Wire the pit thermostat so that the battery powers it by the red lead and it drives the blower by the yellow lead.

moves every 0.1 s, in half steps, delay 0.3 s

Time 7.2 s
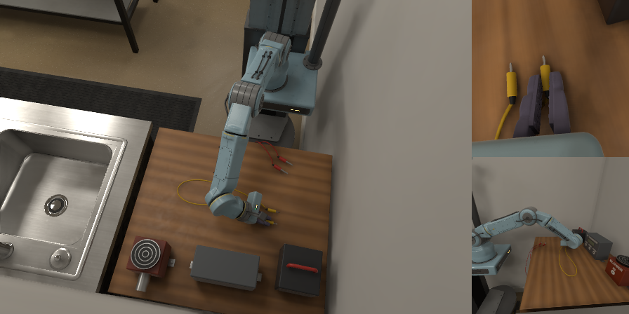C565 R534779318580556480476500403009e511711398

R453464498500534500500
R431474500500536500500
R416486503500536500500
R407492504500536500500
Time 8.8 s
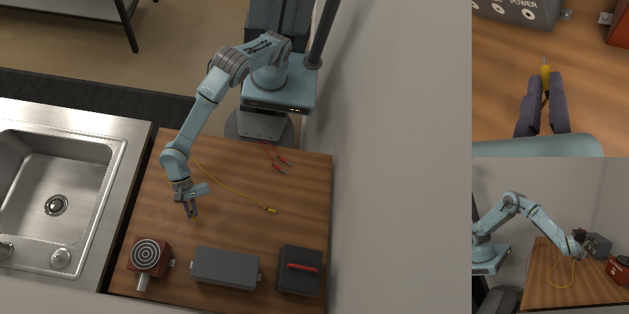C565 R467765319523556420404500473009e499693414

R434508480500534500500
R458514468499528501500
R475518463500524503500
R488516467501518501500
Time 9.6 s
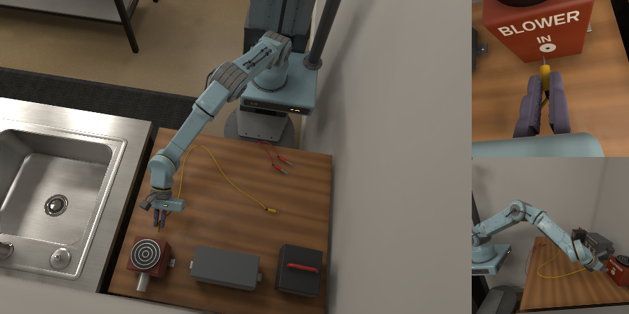C565 R442767311488556418401500515009e498704408

hold
R501502499
R497508497500502500500
R494516494
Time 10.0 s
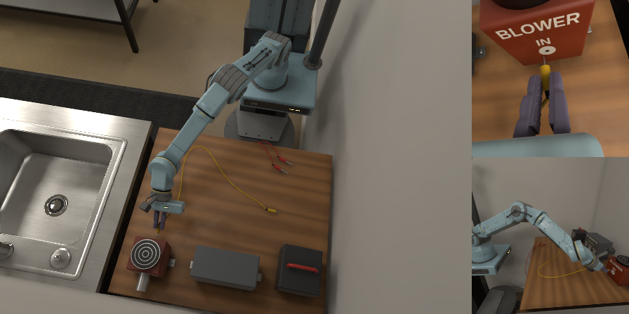C565 R442768310486556418401500516009e498705407

R494516494500502500500
R496510496500502500500
R497502494
R499502490
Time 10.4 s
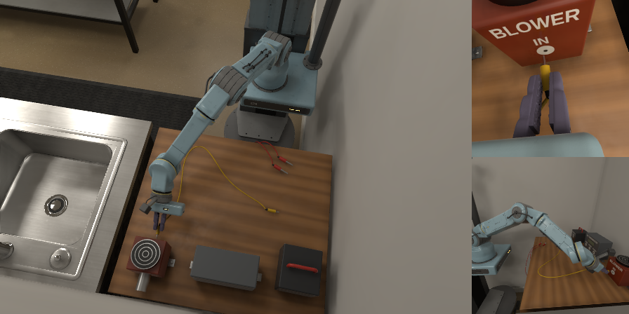C565 R442770309486556419401500517009e498706406

R499502490
R499500487
R497500486
R498500480
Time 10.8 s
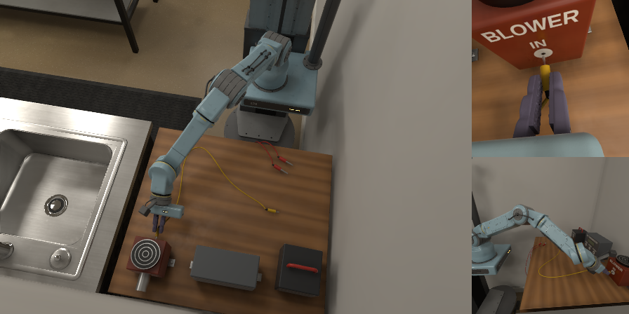C565 R441771308485556419402500518009e497709405

R498500477
R498500474
hold
R499500482
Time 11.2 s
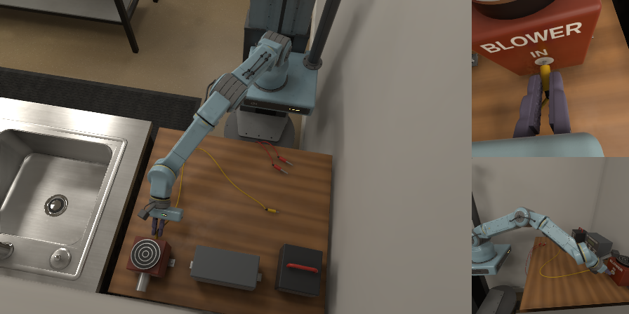C565 R440771305485557419402500518009e498712404

hold
hold
R502500490
R502500493
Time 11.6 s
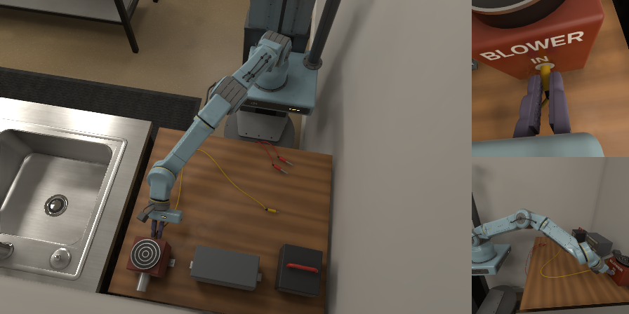C565 R440771304485557419402500518009e498714402

R500500497
R501500501
hold
hold
R501500501500500500514
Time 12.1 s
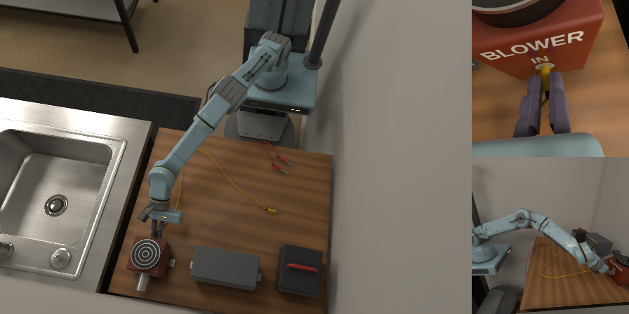C565 R440771304485557419402500518009e498713403

hold
hold
hold
hold
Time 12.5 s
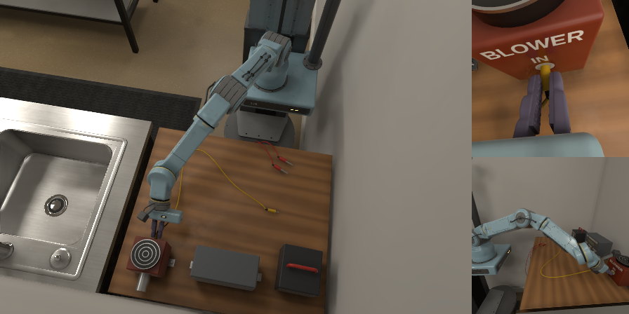C565 R440771304485556419402500518010e498713403

hold
R501494501
R501486507500498500500
R504472518500492500503
R508464531500486500504
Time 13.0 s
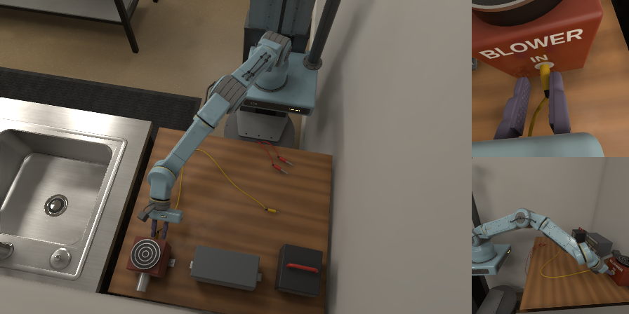C565 R440771304485556419402500518023e497713403

R519464540500478500500
R535468542501470499500
R555478536501466499500
R569492525500462500500
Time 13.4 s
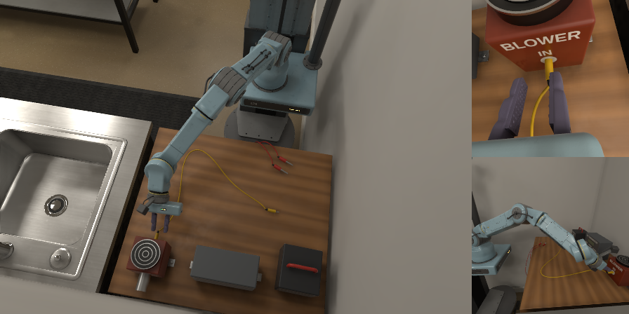C565 R441765309491556418401499511027e497707406

R580504514500460500500
R585508510501460499500
R588510510501460499500
R589510509500460500500
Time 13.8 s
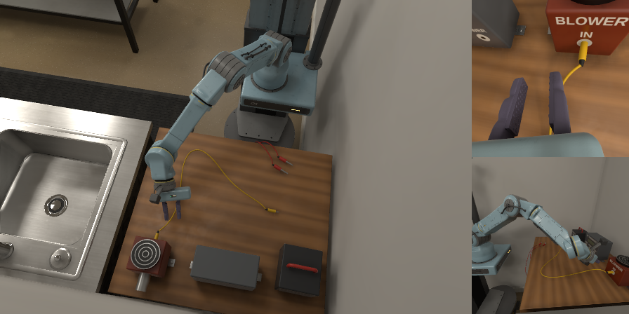C565 R452761315510556418401499488027e496698413

R589512509500460500500
R589512509501460499500
R588512510501460499500
R585510510500462500500
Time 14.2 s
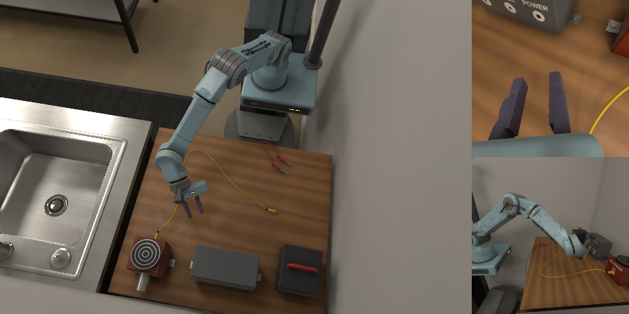C565 R473763318536556425410499456027e497695414

R586510511500462500500
R586510511501460499500
R585510510501460499500
R585510510500460500500
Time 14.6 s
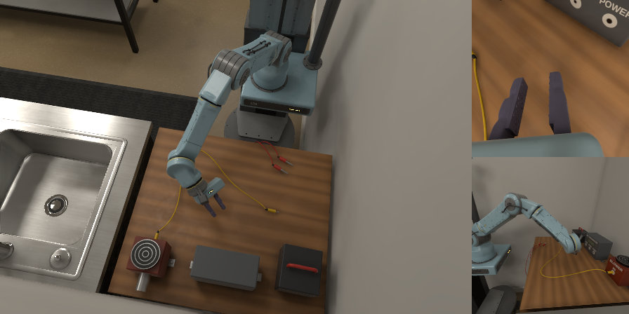C565 R492765321556556439427499432027e499695413

R585508513500462500500
R583510514500462500500
R575510511500466500500
R562508510501470499500
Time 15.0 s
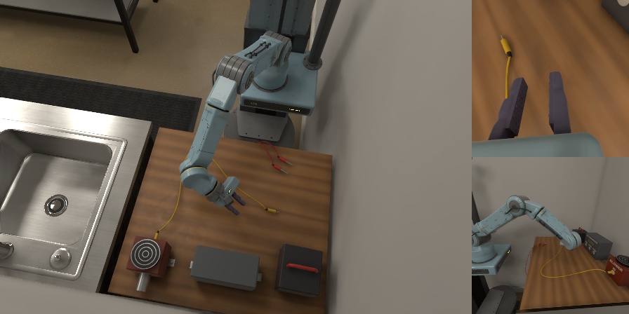C565 R510767324571556458450499413027e502697410

R545504506501478499500
R525502503500488500500
R513500502500494500500
hold
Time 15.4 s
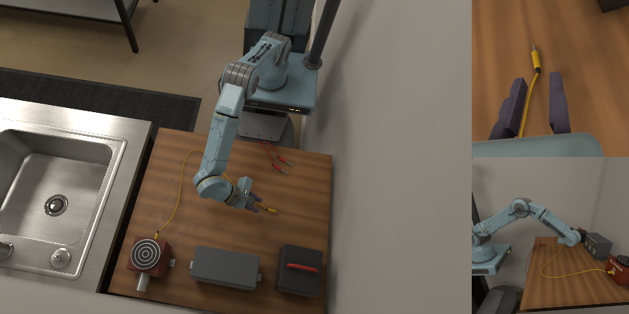C565 R526769327580556477472500404027e506699406

hold
hold
R507508502
R516516502500498500497
R527528502
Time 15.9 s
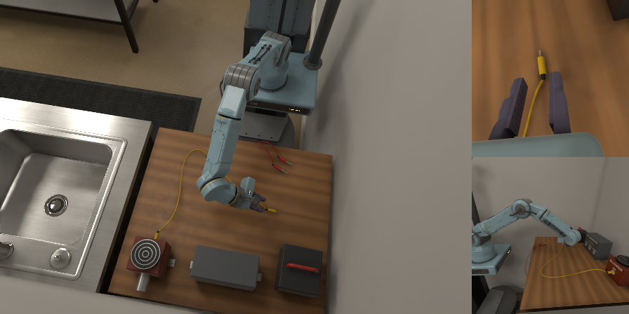C565 R528769327580556480476500403027e508700405

R532536502500498500500
R530536502500498500500
R523530500
R511520500
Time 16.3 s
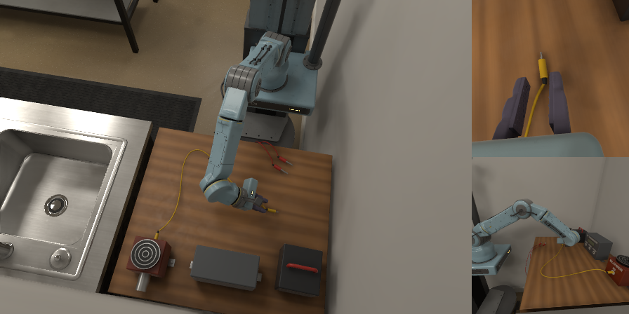C565 R531773328581556481477500403024e509701404

R504512499
R501506499
hold
hold
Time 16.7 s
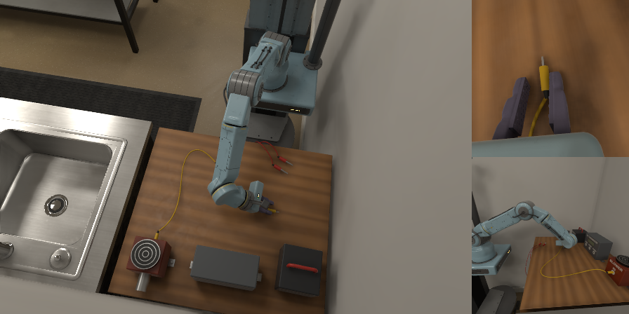C565 R537779328581556482478500402024e510703402

R500500500500500500475
hold
hold
hold
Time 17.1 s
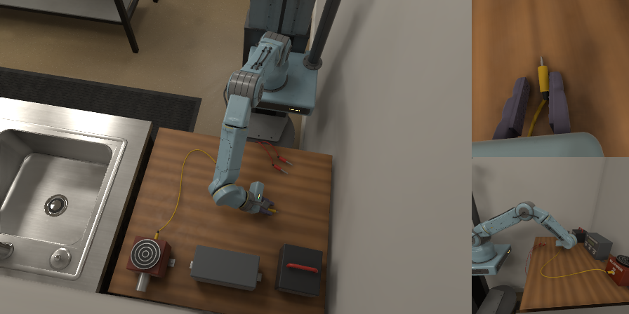C565 R537780328581556482478500402024e510704402

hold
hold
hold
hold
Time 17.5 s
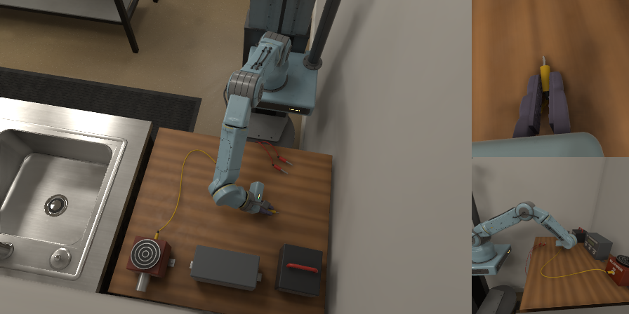C565 R537780328581556482478500402009e510704402

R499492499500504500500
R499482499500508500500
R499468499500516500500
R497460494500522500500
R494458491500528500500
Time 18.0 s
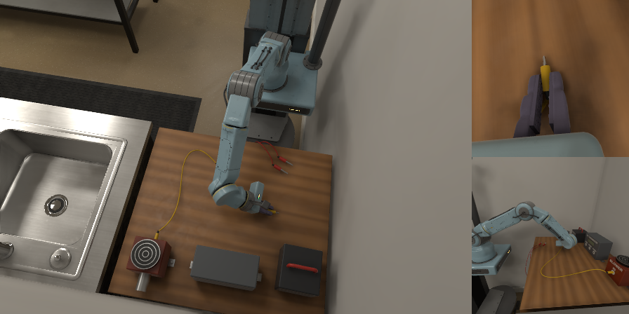C565 R537779327581556481477500403009e510703402

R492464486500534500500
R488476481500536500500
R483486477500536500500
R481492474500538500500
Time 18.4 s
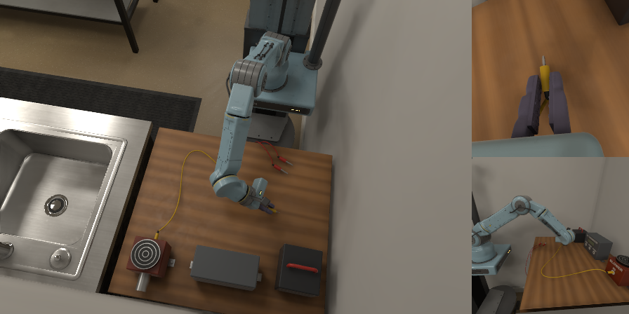C565 R536772326577556468462500408011e513695407

R481494477499538501500
R481496477499536501500
R481494477500536500500
R481496477500536500500
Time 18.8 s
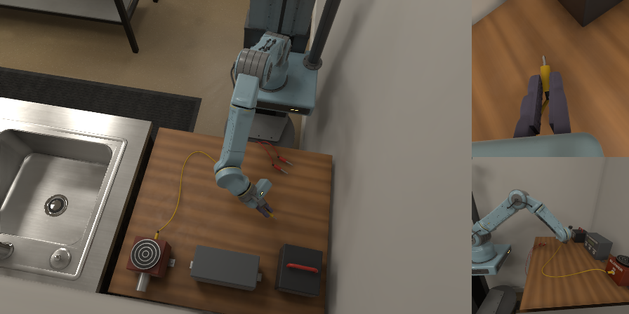C565 R533768322567556451441500419009e516689410

R478496477500538500500
R479494476500536500500
R481494477499536501500
R481496480499536501500
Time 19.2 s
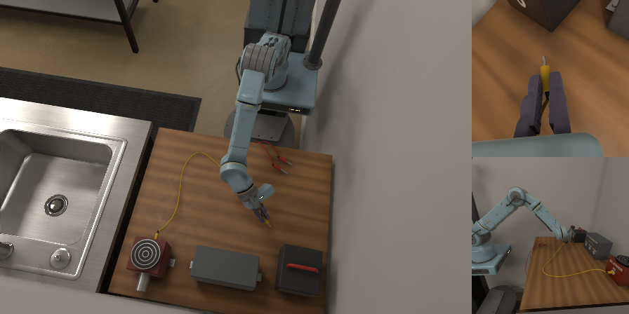C565 R528767316548556433419500442009e520686411

R481494480500536500500
R479494478500536500500
R478496477499538501500
R478502471499538501500
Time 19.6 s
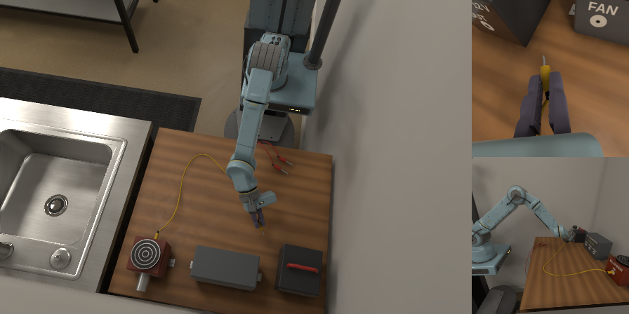C565 R524766311528556422406500467009e525684411

R482508467500536500500
R485514464500532500500
R487516463499526501500
R491514470499518501500
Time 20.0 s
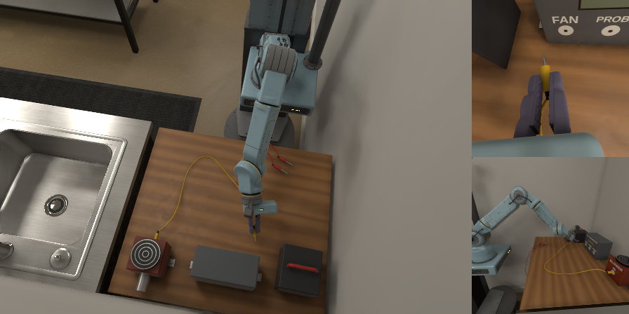C565 R519765306505556417400500494009e534685409

R496510482500512500500
R499504490
hold
hold
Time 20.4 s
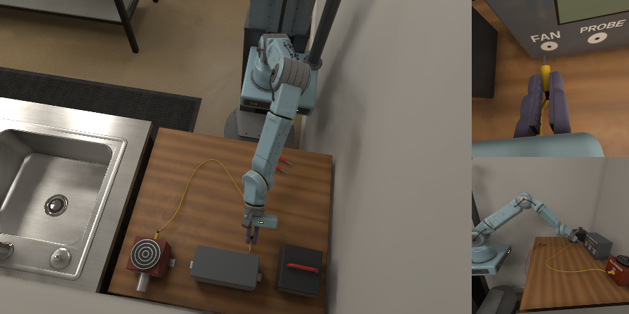C565 R516769299488556418401500514009e543692403

hold
R496506499501500499500
R493512496504500499500
R493512496
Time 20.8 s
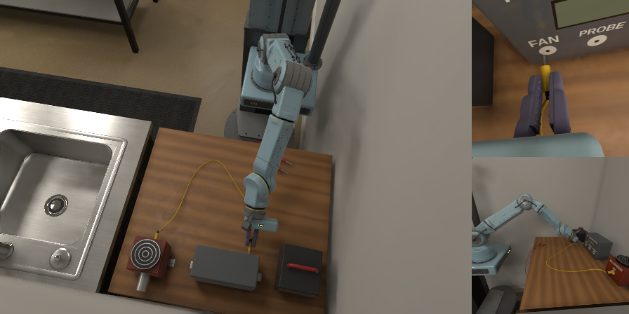C565 R516769297486556418401500516009e544694402

R497508497503500500500
R499504496
R497502491
R499500490
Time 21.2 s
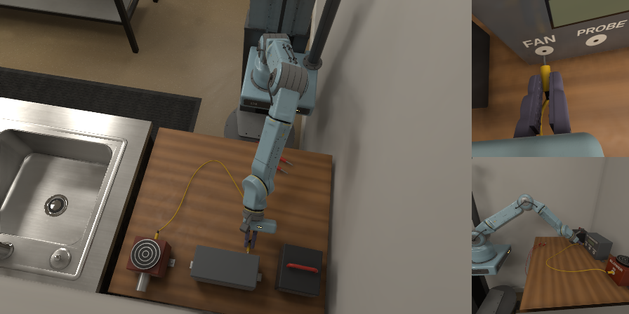C565 R515771297486558420401500517009e542695401

R497500489
R496500484
R498500480
R495500477
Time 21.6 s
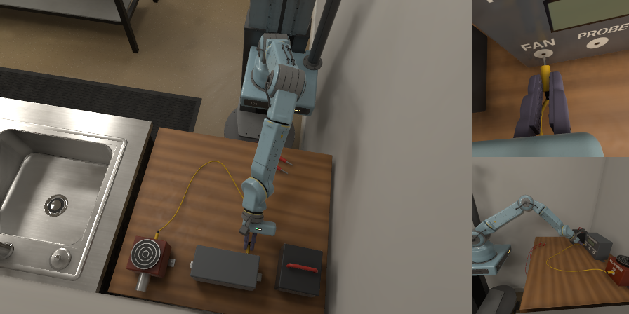C565 R515772295486559420401500517009e540696401

R495500477
R495500480
hold
hold
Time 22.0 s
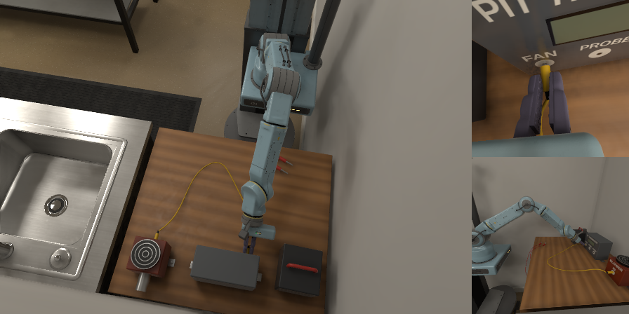C565 R514772292486559420401500517009e536698400

R499500490
R499500493
R499500499
R499500501
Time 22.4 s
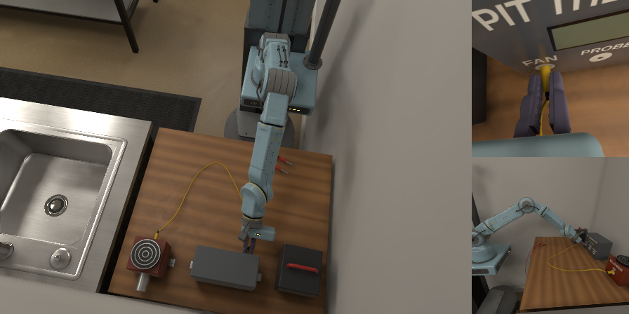C565 R514772291487560421401500516009e534698399

hold
hold
hold
hold
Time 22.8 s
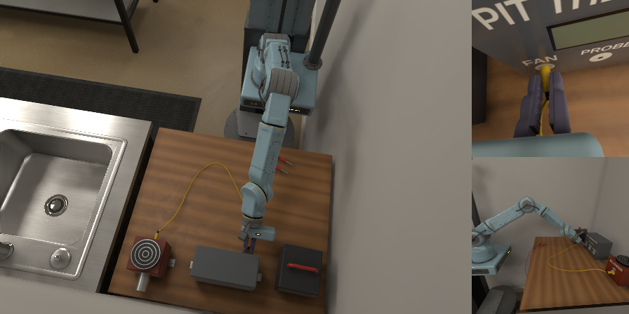C565 R514772291487559420401500516009e536698399

R499500501500500500515
hold
hold
R503498500
hold
